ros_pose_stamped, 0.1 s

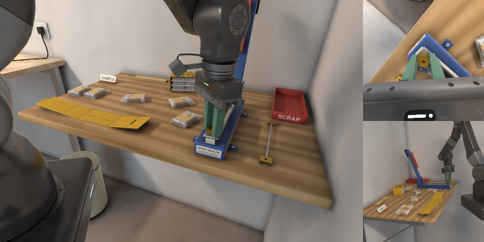R 444 108 70, 0 0 -100, -23 97 0, 23. Base. Camera 291 -281 309, 18 86 -47, 98 -20 1
pose: {position: {x: 0.4438, y: 0.1080, z: 0.0697}, orientation: {x: -0.115, y: 0.993, z: 0.000, w: 0.000}}
gripper: {position: 0.0234}
base: {forward: 0.0000, left: 0.0000, turn_left: 0.000}

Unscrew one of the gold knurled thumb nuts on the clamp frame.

pose: {position: {x: 0.4446, y: 0.1075, z: 0.0701}, orientation: {x: -0.112, y: 0.994, z: 0.000, w: 0.000}}
gripper: {position: 0.0384}
base: {forward: 0.0000, left: -0.0001, turn_left: 0.000}
